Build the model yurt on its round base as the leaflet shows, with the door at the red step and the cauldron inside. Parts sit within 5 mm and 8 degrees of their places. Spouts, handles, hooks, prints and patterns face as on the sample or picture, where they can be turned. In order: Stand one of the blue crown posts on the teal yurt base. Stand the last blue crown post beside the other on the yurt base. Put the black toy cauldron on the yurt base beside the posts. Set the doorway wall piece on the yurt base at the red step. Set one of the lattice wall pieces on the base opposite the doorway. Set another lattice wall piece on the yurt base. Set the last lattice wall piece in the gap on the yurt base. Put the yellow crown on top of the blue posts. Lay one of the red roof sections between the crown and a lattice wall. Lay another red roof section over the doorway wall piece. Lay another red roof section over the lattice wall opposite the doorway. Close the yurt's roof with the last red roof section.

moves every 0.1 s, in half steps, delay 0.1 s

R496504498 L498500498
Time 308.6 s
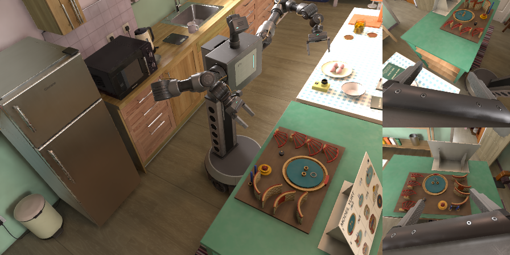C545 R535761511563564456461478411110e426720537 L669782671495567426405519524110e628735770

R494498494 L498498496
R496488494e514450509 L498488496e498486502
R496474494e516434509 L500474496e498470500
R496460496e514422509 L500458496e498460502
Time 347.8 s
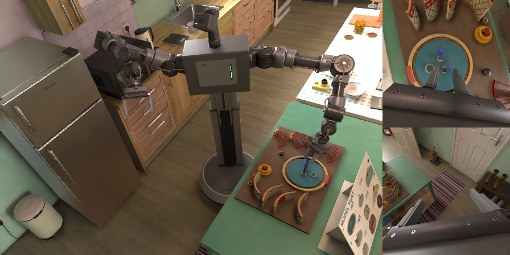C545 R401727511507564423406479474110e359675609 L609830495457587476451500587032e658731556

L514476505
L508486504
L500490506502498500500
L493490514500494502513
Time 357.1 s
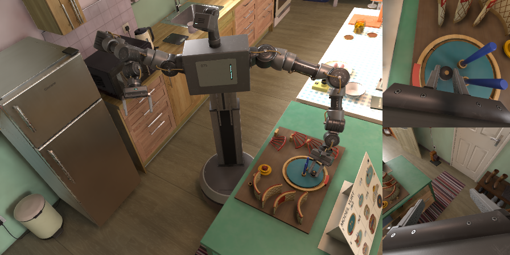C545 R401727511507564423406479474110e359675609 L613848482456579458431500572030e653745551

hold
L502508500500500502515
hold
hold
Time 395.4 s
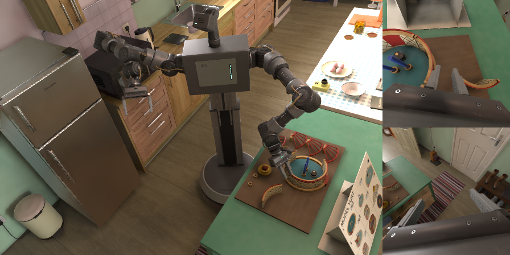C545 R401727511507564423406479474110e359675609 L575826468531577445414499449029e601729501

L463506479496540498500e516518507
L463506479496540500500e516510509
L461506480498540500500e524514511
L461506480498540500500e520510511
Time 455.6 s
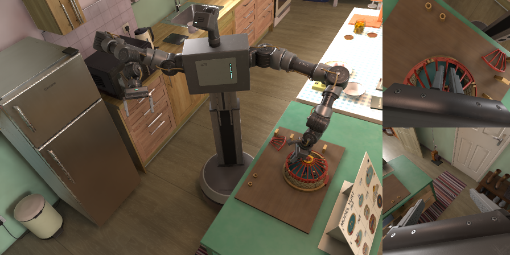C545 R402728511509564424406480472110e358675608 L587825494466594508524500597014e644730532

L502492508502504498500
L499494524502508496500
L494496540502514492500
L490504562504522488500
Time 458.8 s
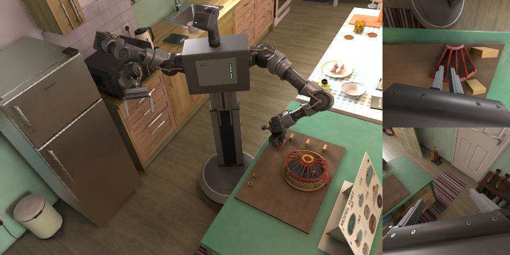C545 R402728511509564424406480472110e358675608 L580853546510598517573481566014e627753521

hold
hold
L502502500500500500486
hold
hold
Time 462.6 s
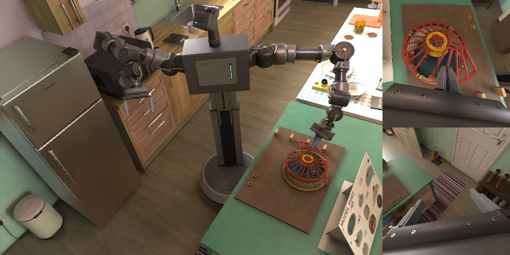C545 R402728511509564424406480472110e358675608 L616820506450580467444498582004e664726577

L517526483494484504500
L510526492
L504522496
hold
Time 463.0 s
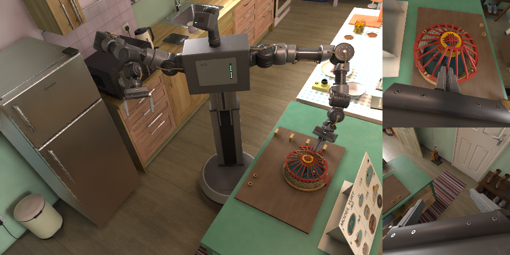C545 R402728511509564424406480472110e358675608 L619824502452577458434500575004e663727576

L502508498
L504506498500498500500
hold
hold
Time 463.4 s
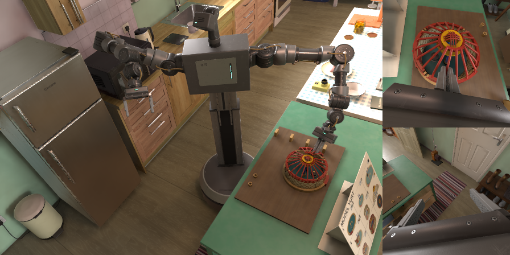C545 R402728511509564424406480472110e358675608 L619825502452577458434500575004e663728575

hold
L502506498
L504508496500502500500
L504512494
L504514496
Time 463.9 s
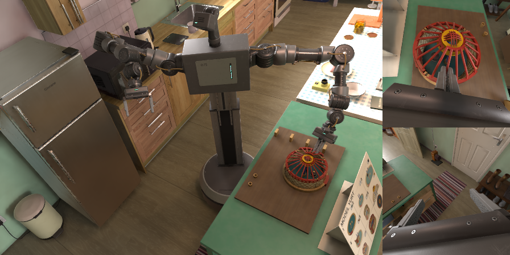C545 R402728511509564424406480472110e358675608 L619826502452577458434500575004e663728575

L502516498
L500516500
L500514500
L502514500
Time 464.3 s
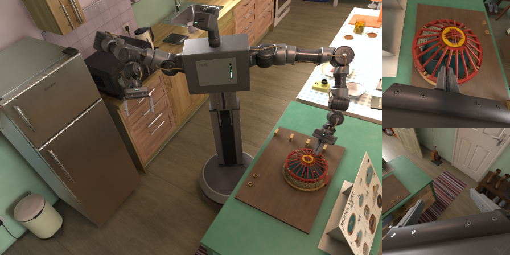C545 R402728511509564424406480472110e358675608 L619828502452577458434500575004e663729573

L504514498
L504516498
L502514498
hold
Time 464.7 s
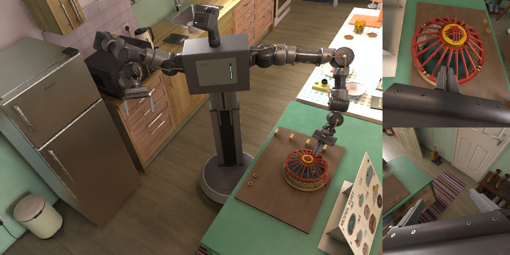C545 R402728511509564424406480472110e358675608 L619830501452577458434500575004e663730572

R506502498500500500500 L502504500500500500500
hold
hold
hold
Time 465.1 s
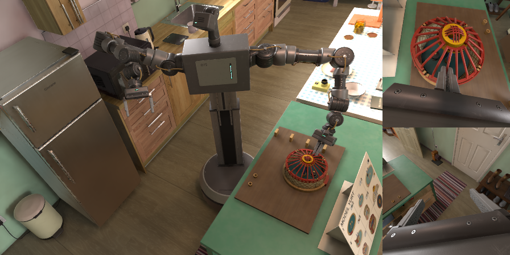C545 R402728511509564424406480472110e358675608 L619830502452577458434500575004e663730572

hold
hold
L502504498500500500510
hold
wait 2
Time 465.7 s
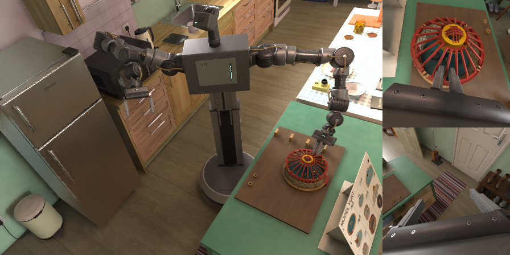C545 R402728511509564424406480472110e358675608 L619830501452577458434500575014e663730572

L504504500
L506498502
L510490506
L514474509
L521460515500500500540
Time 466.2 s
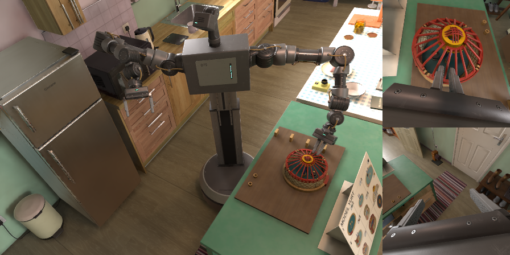C545 R402728511509564424406480472110e358675608 L620828502452577458434500575014e663729574

L527448521500500500540
L535444531500500502540
L544448540500500502540
L548456544500500500540
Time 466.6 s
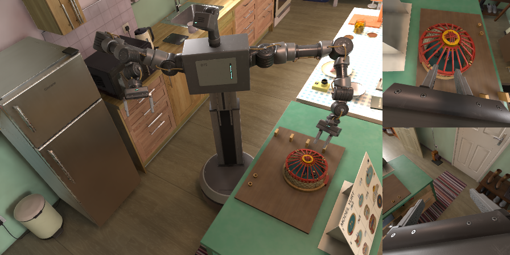C545 R402728511509564424406480472110e358675608 L626816508452577457434501575047e665724585

L539472536500500500540
L529484525500500502540
L516498511502500502527
hold
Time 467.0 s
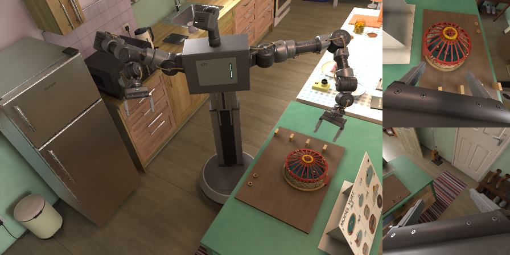C545 R402728512509564424406480472110e358675608 L633810515452576457434500575104e665720596

hold
L500504496
hold
hold
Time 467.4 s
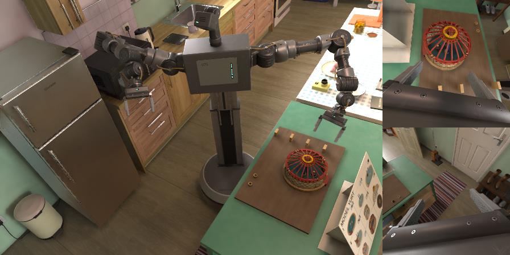C545 R402728512509564424406480472110e357676608 L633810516452577457434500575110e665720596

hold
L498504492
hold
hold
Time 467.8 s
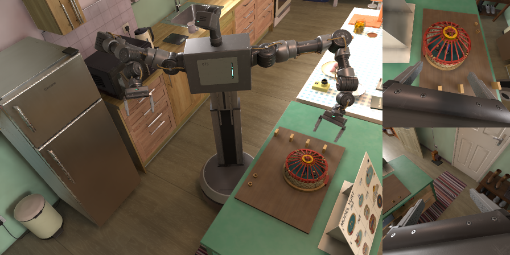C545 R402728512509564424406480472110e357677608 L633810515452576457434500575110e665720596

hold
hold
hold
hold
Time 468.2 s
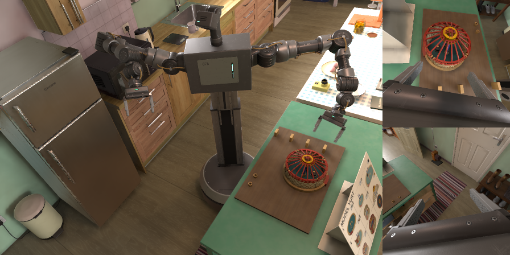C545 R402728511509564424406480472110e356678608 L632810515452577457434500575110e665720595

hold
hold
hold
hold
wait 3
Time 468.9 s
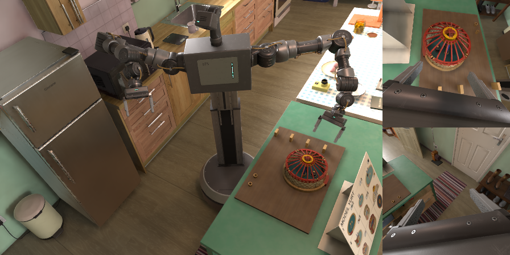C545 R402728511509564424406480472110e356678608 L632810515452577457434500575110e665720595

hold
hold
hold
hold
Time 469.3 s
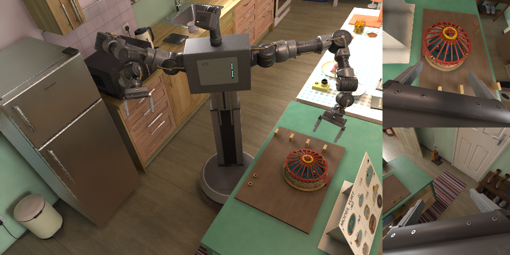C545 R402728511509564424406480472110e357678608 L632810515452577458434500575110e665720595

done
